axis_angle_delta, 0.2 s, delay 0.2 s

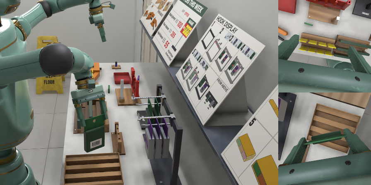R 407 -213 227, 21 -37 -90, -86 -50 0, 83. L 467 402 363, 26 0 -97, 0 -100 0, 110. Base. Camera 398 -1288 856, 14 89 -43, 99 -14 4

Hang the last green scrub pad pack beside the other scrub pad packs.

right position: 2.9 4.1 0.4; rotation: 0.01 0.00 1.00 16.2; gripper: 7.9
left position: 0.0 0.0 0.0; rotation: -0.97 0.20 -0.17 0.1
